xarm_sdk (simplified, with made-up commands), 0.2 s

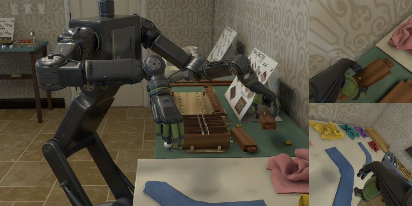R 537 -400 155, 0 0 -100, 77 -64 0, 32, tips 15 24 124, 24 70 125, 6 70 125, -10 40 67, -21 39 59. L 659 130 93, 0 0 -100, -90 -44 0, 44, tips 15 -18 124, 24 -77 125, 6 -77 125, -10 -41 58, -21 -40 53. Base. Camera 1007 -1282 588, -49 82 -30, 86 51 -2
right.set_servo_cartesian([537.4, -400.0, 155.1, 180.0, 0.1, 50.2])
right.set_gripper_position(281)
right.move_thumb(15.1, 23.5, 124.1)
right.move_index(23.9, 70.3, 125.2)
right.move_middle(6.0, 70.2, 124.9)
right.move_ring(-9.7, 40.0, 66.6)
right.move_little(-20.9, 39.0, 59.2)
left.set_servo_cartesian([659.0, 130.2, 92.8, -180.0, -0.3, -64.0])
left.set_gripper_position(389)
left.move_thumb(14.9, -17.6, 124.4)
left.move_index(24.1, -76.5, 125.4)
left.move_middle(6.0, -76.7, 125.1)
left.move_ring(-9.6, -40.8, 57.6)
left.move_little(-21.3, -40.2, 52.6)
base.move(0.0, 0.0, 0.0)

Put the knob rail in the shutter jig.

right.set_servo_cartesian([537.1, -399.7, 155.4, 179.9, 0.1, 50.1])
right.set_gripper_position(284)
right.move_thumb(15.2, 23.5, 124.1)
right.move_index(23.9, 70.4, 124.9)
right.move_middle(6.0, 70.4, 125.0)
right.move_ring(-9.7, 40.0, 66.7)
right.move_little(-21.5, 39.0, 58.9)
left.set_servo_cartesian([626.9, 136.9, 107.3, -180.5, -0.5, -72.5])
left.set_gripper_position(259)
left.move_thumb(18.2, -49.5, 115.2)
left.move_index(22.6, -60.1, 122.3)
left.move_middle(5.4, -60.2, 120.3)
left.move_ring(-10.1, -41.6, 56.4)
left.move_little(-21.1, -40.5, 52.2)
base.move(-0.2, 0.2, 0.0)
